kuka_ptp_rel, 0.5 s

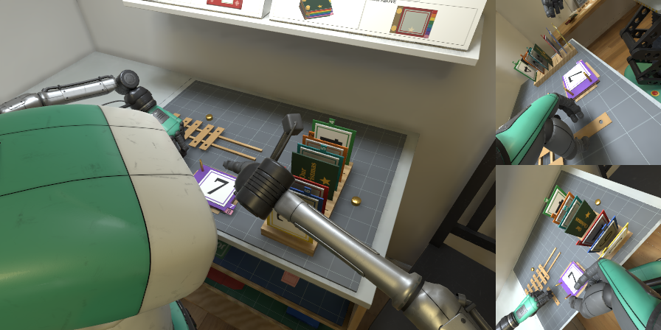R joints 118 31 -84 129 -98 56 -11, 361 152 209, -11 95 -31, 59 -19 -78, 5, tips 15 33 125, 15 61 126, 6 44 74, -10 40 66, -21 39 60. L joints 79 116 -76 109 134 -69 -82, 335 459 41, 0 1 -100, -42 91 1, 34, tips 15 -22 124, 24 -71 125, 6 -71 125, -10 -41 66, -22 -39 59. Torso joints 161. Base. Camera 142 -237 667, 38 59 -71, 81 -59 -6

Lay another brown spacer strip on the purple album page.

R: PTP_REL {A1 1.12, A2 7.17, A3 1.13, A4 -1.53, A5 6.35, A6 -0.53, A7 -28.69}
R: GRIP(4.5)
L: PTP_REL {A1 0.02, A2 0.01, A3 0.05, A4 0.01, A5 0.01, A6 -0.04, A7 0.03}
L: GRIP(33.8)
